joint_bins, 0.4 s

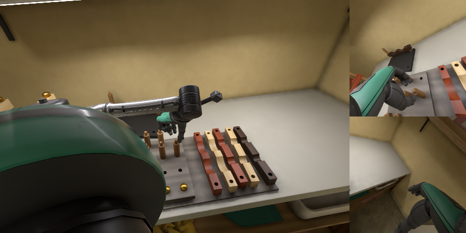R joints 84 35 -51 115 58 -111 61, 464 -92 333, 0 0 -100, 100 0 0, 96, tips 15 -12 123, 21 106 124, 4 106 125, -13 107 122, -28 104 102. L joints -34 74 33 136 41 -113 113, 317 447 132, 0 4 -100, -8 -100 -4, 33, tips 15 -23 125, 24 -70 126, 7 -71 126, -10 -40 66, -21 -39 60. Torso joints 297. Base. Head 56 33. Camera 83 74 520, 44 69 -57, 82 -57 -6

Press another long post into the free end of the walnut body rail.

128 128 128 128 128 128 128 255 128 128 128 128 128 128 128 128 128 128 128 128 128 128 128 123 127 118 126 118 139 132 35 128 119 127 128 137 127 128 136 127 128 128 128 128 128 128 128 128 128 128 128 128
